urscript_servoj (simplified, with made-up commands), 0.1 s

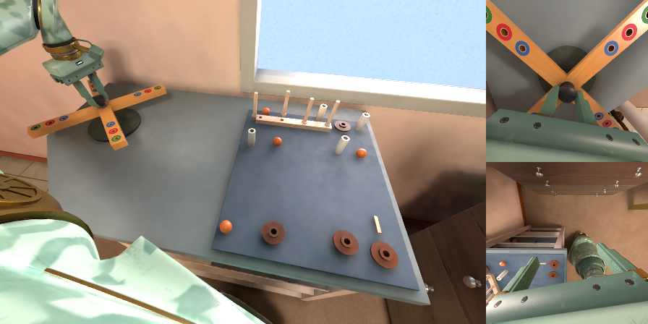R joints 153 73 -113 116 -117 136 -130, 389 -361 258, 0 0 -100, -84 -54 0, 110. L joints 39 92 -24 75 -128 115 -137, 387 662 103, 0 1 -100, -99 -12 0, 31. Torso joints 247. Base. Head 30 52. Camera 170 38 434, 53 31 -79, 50 -87 0
right: servoj([2.6707, 1.2742, -1.9725, 2.0269, -2.0333, 2.3817, -2.2723])
right: rq_move(0)
left: servoj([0.6801, 1.5970, -0.4176, 1.3056, -2.2337, 2.0019, -2.3893])
left: rq_move(183)
set_torso([0.247])
set_base([0.000, 0.000, 0.0000])
set_head([0.5244, 0.9065])

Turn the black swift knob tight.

right: servoj([2.6714, 1.2756, -1.9731, 2.0269, -2.0342, 2.3822, -2.2737])
left: servoj([0.6570, 1.5904, -0.3851, 1.3068, -2.2452, 2.0080, -2.8594])
left: rq_move(160)
set_base([0.000, 0.000, 0.0002])
